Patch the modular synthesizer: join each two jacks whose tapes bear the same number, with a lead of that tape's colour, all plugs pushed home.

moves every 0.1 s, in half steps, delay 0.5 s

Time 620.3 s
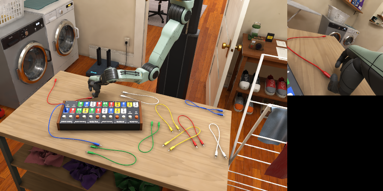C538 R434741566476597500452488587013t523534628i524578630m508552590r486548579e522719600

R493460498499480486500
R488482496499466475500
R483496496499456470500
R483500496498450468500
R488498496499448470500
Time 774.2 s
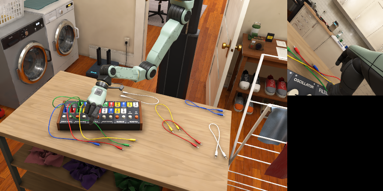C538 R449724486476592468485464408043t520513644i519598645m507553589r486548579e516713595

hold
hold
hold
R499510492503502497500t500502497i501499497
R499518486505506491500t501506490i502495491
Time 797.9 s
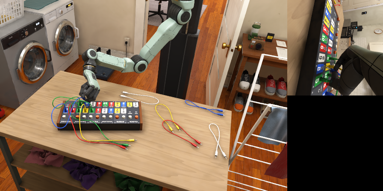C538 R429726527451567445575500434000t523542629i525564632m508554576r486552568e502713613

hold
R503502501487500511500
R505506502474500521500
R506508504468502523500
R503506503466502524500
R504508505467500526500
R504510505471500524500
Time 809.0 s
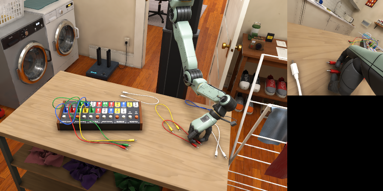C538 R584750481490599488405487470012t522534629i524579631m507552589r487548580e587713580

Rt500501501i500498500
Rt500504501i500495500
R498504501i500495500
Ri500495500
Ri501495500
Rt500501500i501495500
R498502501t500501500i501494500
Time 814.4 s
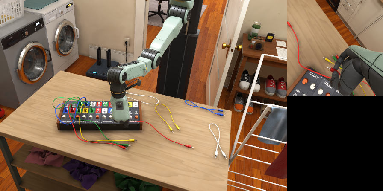C538 R486719488502589546514545412000t522543627i526566630m508554575r487551568e516673561

R429498543465464499500
R431502542464468501500
R447504536465476510500
R468506528469484519500
R484508524472490522500
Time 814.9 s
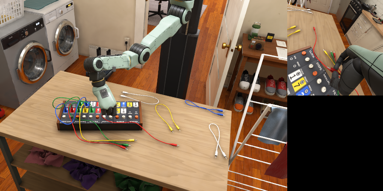C538 R466715496496598522553520418000t522543627i526566630m508554575r487551568e501671570

R494510522475496523500
R500514522477498522500
R501520523475500525500
R502526527470500527500
R503532529467500530500
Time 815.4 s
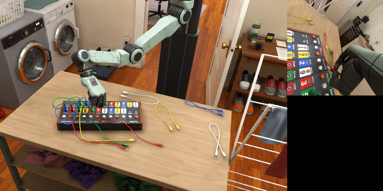C538 R449716504488598487573500432000t523543628i526566630m508554575r487551568e493680584

R503532525467500530500
R503530518471500524500
R503526512478500520500
R501520508484500515500
R500512504490500508500
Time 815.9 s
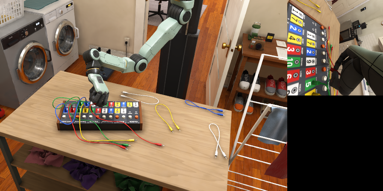C538 R448720510466586462575500434000t523543628i526566630m508554575r487551568e502704597

hold
hold
hold
Rt503517491i503482489
R500498500t504522487i504478485
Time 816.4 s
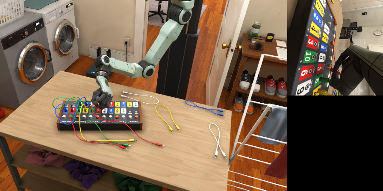C538 R448726514450565443575500434000t523543628i526566630m508554575r487551568e515720610

Rt504523486
Rt504524486i505477484
hold
R500498500
hold
hold
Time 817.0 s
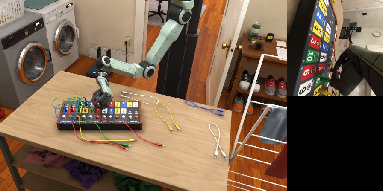C538 R447726514449564442575500434000t523543628i525566631m508554575r487551568e515721611

hold
hold
hold
R501502502487500510500
R502506506475500518500
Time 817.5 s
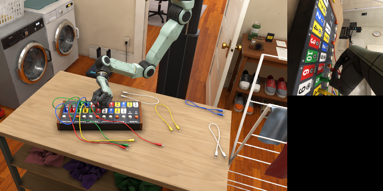C538 R447726514449564442575500434000t523543628i525566631m508554575r487551568e515721610

R503508507470502523500
R505508507469502525500
R505510507469500525500
R505510507470500523500
R502510506480500514500
R501510502
R500510500
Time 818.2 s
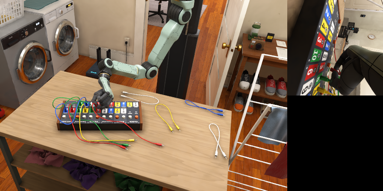C538 R447726514442548434575498433000t523543628i525566631m508554575r487551568e521726616

R499510498
R500510500
R500508500
hold
hold
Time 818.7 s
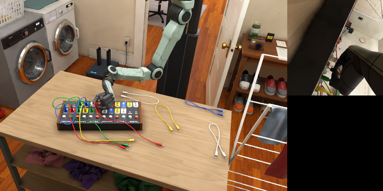C538 R448728515437524427575496434000t523543628i525566631m508554575r487551568e530731622

R500504500
hold
hold
hold
hold
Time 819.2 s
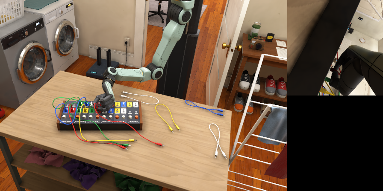C538 R448729515437524427575496434000t523543628i525566631m508554575r487551568e530731623

R503506501
R505508502
R503514503
R503520501
R501520502
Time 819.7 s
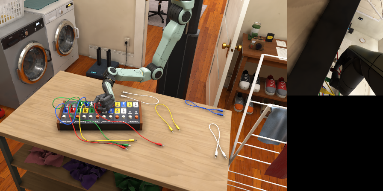C538 R448730515437524427575496434000t523543628i525566631m508554575r487551568e530731623

R501526502
R501528502
R500528500t505524485i506476482
R497522499
R498522501
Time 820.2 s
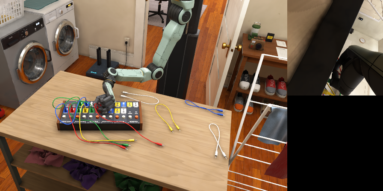C538 R448731515436524427575496434000t522543628i525566631m508554575r487551568e530731623

hold
hold
R500510500t503513493i503486492
R500500500502500499500t501500500i500499500
R500498500500500500500t500499500i500501500
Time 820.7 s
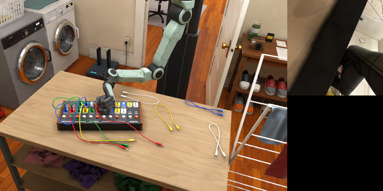C538 R449732516436523426575496434000t521544628i525566631m508554575r487551568e531731623

hold
R497500499t500499500i500501500
hold
Rt500495499i500504499m500500501r500500501
Rt500490501i499510499m500499506r500498505
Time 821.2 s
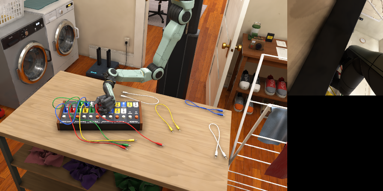C538 R449732516437524427575496434000t522543628i524567632m508554575r487551568e531732623

Rt500489500i498513498m500499507r500499506
Rt501495501i499508500m500500507r500499506
Rt501500500i500502500m500500507r500499507
Rm500500506
Rm500499505r500499504
Rt500501500
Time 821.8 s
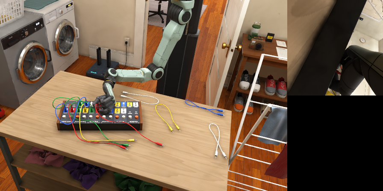C538 R448732516436524427575496434009t521535628i524575631m508553579r487550571e531732623

R501498502m500500502
R507494508r500500501
R515488516
R520472522
R520458524
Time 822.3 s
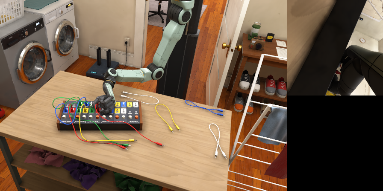C538 R448732516436524427575496434013t522533628i523579630m508553588r487549579e531731623

R515470516
hold
hold
hold
hold
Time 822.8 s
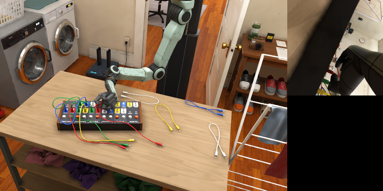C538 R452727519436524427575496434013t522534629i524579630m508553590r487549580e533733625

R501494502
R501486502e500486500
R500476500e500472500
R500468500e500464500
R500460500e500462500
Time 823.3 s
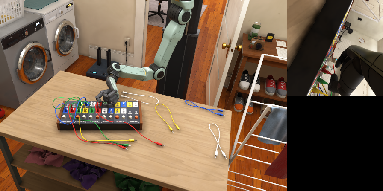C538 R453725521436524427575496434013t522534629i524579630m508553590r487549580e534733626

R500450500e497460499
R500452500e497460499
R500460500e500460500
R500458500e500460500
R500460500e500460500
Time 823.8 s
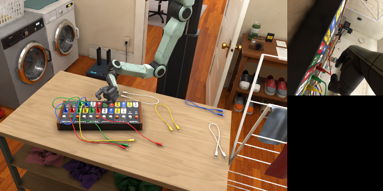C538 R453719521436524427575496434013t522534629i524579630m508553590r487549580e534728626

R500460500e500460500
R500460500e500460500
R500460500e500460500
R500460500e500460500
R500460500e500460500
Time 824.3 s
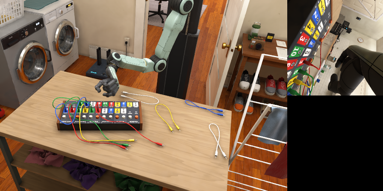C538 R453706521436524427575496434013t522534629i524579630m508553590r487549580e534717626

R500462500e503460501
R500462500e503460501
R500460500e500460500
R500458500e500460500
R500458500e500460500
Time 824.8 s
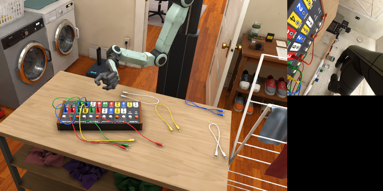C538 R453695521436524427575496434013t522534629i524579630m508553590r487549580e534706626

R500460500e500460500
R500460500e500460500
R500460500e503460501
R502462499e503460501
R502460499e503460501
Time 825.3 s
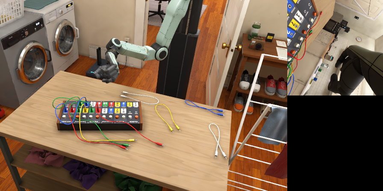C538 R453684521436524427575496434013t522534629i524579630m508553590r487549580e534695626

R500462500e501460502
R500470500e503460501
R500480500e503470503
R500490500e503486501
hold
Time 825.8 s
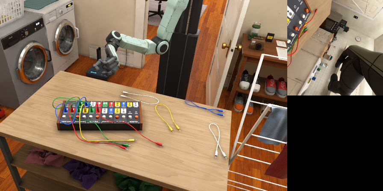C538 R453673521436524427575496434013t522534629i524579630m508553590r487549580e534684626

R500498500
hold
hold
R501500502501500497500
R506512510506504487500
